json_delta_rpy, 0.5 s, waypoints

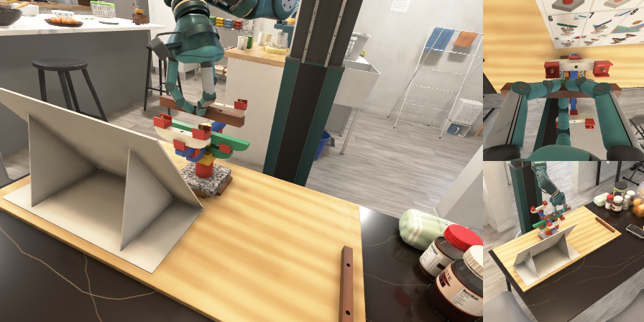R 564 -172 267, -5 2 -100, -58 -81 1, 17, tips 0 -14 149, 12 7 149, -19 11 152. Base. Camera 977 51 444, -81 -23 -54, -34 93 12

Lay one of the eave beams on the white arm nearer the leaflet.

{"arm": {"position": {"x": 19.8, "y": -28.7, "z": -1.0}, "rotation": {"roll": -0.2, "pitch": -0.2, "yaw": 0.1}, "grip": 0.01, "thumb": {"thumb_x": 0.0, "thumb_y": 4.4, "thumb_z": -2.1}, "index": {"index_x": -11.3, "index_y": -6.6, "index_z": -6.7}, "middle": {"middle_x": 19.1, "middle_y": -11.1, "middle_z": -10.0}}, "base": {"forward": 0.4, "left": 0.0, "turn_left": 0.0}}
